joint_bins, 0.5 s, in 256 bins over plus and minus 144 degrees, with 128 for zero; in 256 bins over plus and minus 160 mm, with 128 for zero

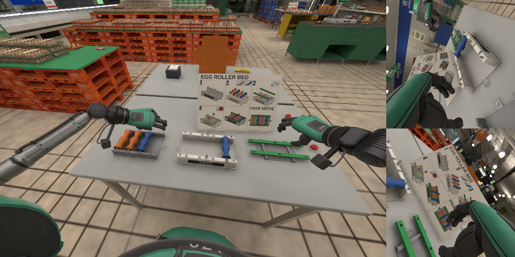R joints -42 85 31 128 44 -29 21, 473 -297 170, 41 -8 -91, 80 52 31, 46, tips 15 16 125, 23 77 125, 6 77 125, -10 40 66, -21 39 60. L joints 14 62 -16 111 96 -50 -78, 485 229 134, 51 -12 -85, -8 98 -19, 48, tips 15 -15 124, 23 -78 125, 6 -78 125, -10 -40 66, -21 -39 60. Torso joints 304. Base. Camera 111 11 541, 69 10 -72, 13 -99 -1

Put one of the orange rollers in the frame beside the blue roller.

128 128 128 128 128 128 128 123 128 128 128 128 128 128 128 128 128 128 128 128 128 128 128 126 130 137 111 144 112 110 128 128 128 128 128 128 128 128 128 128 128 128 128 128 128 128 128 128 128 128
